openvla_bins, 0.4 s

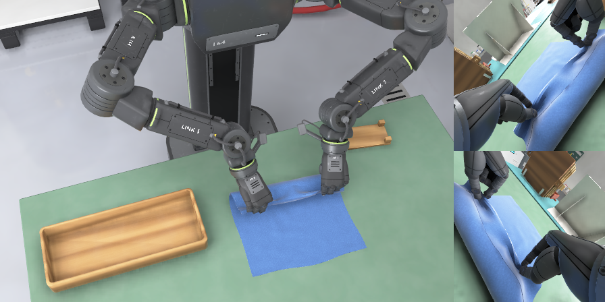R 78 133 1309, 0 55 83, 55 69 -46, 0, tips 12 25 104, 15 34 102, 5 38 53, -8 36 47, -18 35 43. L 239 94 1335, 0 55 84, 1 -84 55, 0, tips 13 -36 105, 13 -47 106, 5 -38 52, -9 -36 47, -18 -35 43. Base. Camera 1207, 0 -55 -83

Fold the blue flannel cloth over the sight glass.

130 133 126 128 128 128 31 128 115 132 124 154 135 128 127 135 128 125 134 128 127 132 130 133 126 128 128 128 26 126 152 133 124 105 133 128 130 135 128 129 133 128 129 132 128 128 128
